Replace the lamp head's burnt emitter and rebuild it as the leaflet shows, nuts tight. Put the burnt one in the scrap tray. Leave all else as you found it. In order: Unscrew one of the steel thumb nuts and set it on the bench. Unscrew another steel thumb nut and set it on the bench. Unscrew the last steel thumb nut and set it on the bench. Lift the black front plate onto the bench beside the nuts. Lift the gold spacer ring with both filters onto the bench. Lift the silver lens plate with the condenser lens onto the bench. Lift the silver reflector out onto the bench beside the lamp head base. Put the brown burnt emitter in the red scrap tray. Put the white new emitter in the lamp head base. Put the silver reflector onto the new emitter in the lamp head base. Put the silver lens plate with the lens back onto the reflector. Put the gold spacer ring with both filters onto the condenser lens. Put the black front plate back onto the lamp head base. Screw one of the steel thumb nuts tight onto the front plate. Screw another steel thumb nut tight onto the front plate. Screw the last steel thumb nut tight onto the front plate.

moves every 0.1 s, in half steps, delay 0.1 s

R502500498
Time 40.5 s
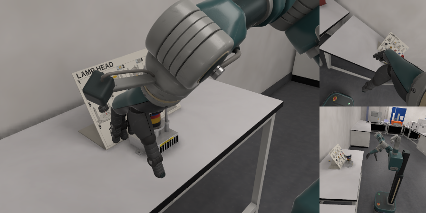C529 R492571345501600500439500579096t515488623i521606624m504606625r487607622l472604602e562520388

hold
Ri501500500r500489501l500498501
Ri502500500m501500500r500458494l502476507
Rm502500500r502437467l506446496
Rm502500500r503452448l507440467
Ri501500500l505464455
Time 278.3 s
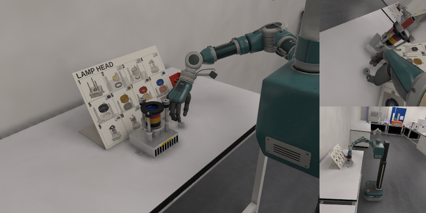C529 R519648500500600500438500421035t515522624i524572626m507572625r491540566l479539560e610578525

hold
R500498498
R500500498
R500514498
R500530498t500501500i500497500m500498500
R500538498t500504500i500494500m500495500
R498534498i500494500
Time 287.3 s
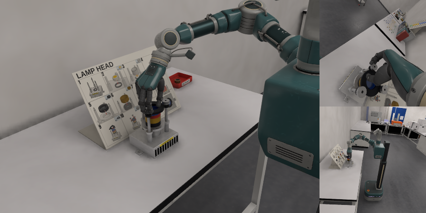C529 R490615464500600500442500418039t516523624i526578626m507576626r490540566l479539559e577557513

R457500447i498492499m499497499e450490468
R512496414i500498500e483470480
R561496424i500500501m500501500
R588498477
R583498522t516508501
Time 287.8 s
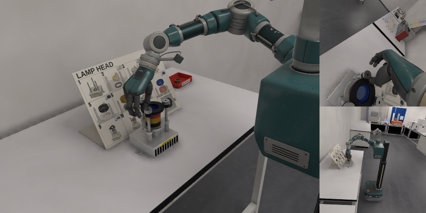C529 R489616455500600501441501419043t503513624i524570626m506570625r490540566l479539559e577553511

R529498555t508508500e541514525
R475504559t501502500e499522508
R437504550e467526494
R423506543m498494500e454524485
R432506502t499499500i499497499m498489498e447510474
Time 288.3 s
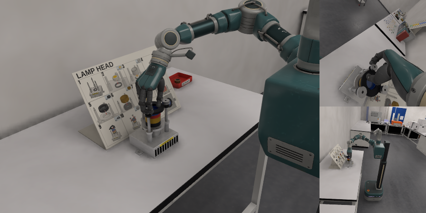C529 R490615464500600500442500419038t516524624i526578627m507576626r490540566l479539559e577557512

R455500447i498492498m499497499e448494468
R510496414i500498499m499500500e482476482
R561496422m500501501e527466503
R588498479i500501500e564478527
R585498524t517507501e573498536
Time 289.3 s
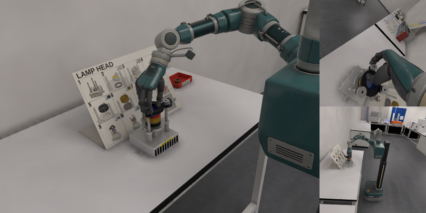C529 R490615464500600500442500419039t516523624i526578626m507575627r490540566l479539559e577557512

R457502447i498492500m499497499e450494470
R510496412i500498500m499500500e484474482
R561496424e524466501
R588498479m501501501e561478525
R585498522t517507501e571500536
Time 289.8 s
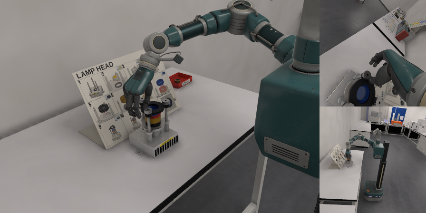C529 R489616455500600501441501419042t501513623i524570625m506570625r490540566l479539559e577552511

R530498553t510508500e542518527
R475502559t502502500e499528510
R437504550t499500500e465528494
R423504543m497494498e454522485
R432506502m497488497e449510476
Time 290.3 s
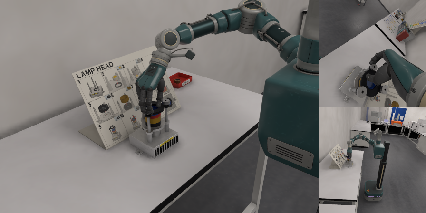C529 R490615464500600500442500419039t516523624i526577626m508576627r490540566l479539559e576557512

R458502449i498492499m499497499e450496470
R510496414t499500500i499498500e484476482
R561496422m500501500e524464501
R588498477i500501500e561476525
R585498522t517507501e573498536
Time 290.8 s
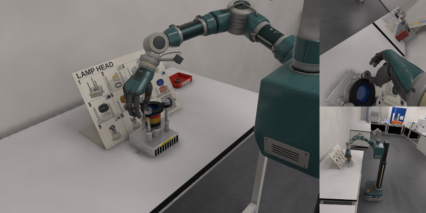C529 R489616455500600501441501419042t500513623i523570625m506570625r490540566l479539559e577552511

R531498555t511508500m500501501e544518527
R475502559t502502500e499528510
R437504550t499500500e465528494
R423506543m498493499e454524485
R434508502m498489497e449510476
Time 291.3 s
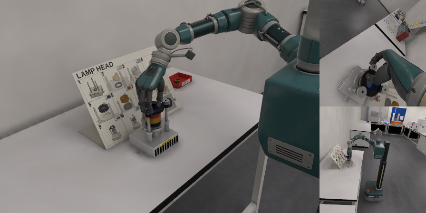C529 R490615464500600500442500419039t516523624i526578626m507576627r490540566l479539559e577557512

R457502447t499500500i498492499m499497499e450494470
R510496412i500498500e484474482
R561496422m500501500e524466501
R588498479t503501500e561478525
R585498524t517506501e573498536
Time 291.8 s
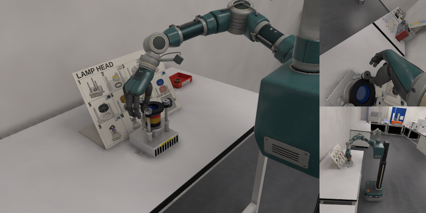C529 R489616455500600501441501419042t499514623i524570625m506570625r490540566l479539559e577552511

R530498553t512509500e542518527
R475502559t502502500e499528510
R437504550e465528494
R423504545t498499500
R432504502m498488498
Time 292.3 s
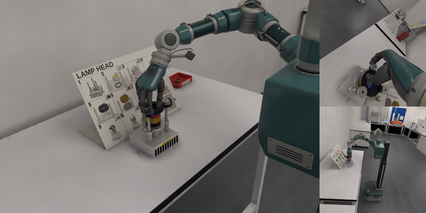C529 R490616464500600500442500418038t516523624i527577626m507576626r490540566l479539559e576557512

R456502449i497492499m500496500
R510496414i499498500m500500501e482472480
R555494423m500501500e520462498
R554498481i500501500m500501500e536482514
R529500527t517504502
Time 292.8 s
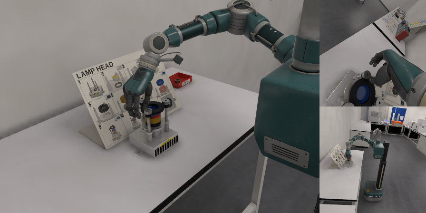C529 R487616455499600501441500419035t494520621i523570625m506570625r490540566l479539559e574552510

R514500533t525503503
Rt521503501
Rt505501500
R494502501t497499500
Rt494499500
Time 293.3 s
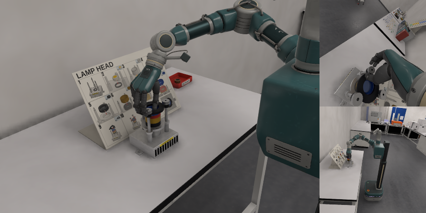C529 R490616460500600500441500419032t520524624i523571625m506571625r490540566l479539559e576554511

Rt496504500i500495500m500495500
hold
Rt499505500i500495500m500495500
Rt500504500i500495500m500495500
Rt500499500i500495500m500495500
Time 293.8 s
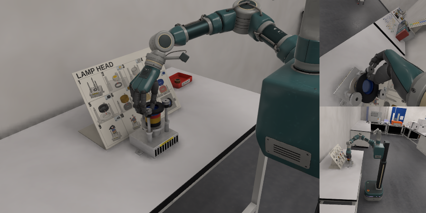C529 R489616460500600500441500419023t515528625i523565625m506565625r490540566l479539559e576554511

Rt500499500i500497500m500499500
Rt501511497i499496499m500496498r500500499l500500499
Rt502522493i499492497m499492496r500500497l501500497
Rt502528489i498488495m499488494
Rt502526490m499487494r500500497l501501497
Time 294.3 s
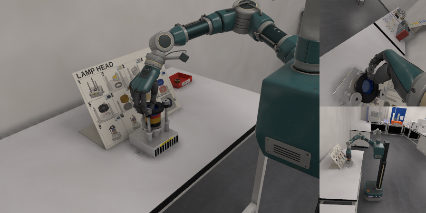C529 R489616460500600500441500419018t516530624i524563625m506563625r490540563l479539558e576554511

R500500496500508500500i498488496r500500497
R500498496500520500500t502525491l500500498
R500498496500534500500r499500497l500500498
R500498496500542500500e514448484
R500498496500546500500r500501497l500501498
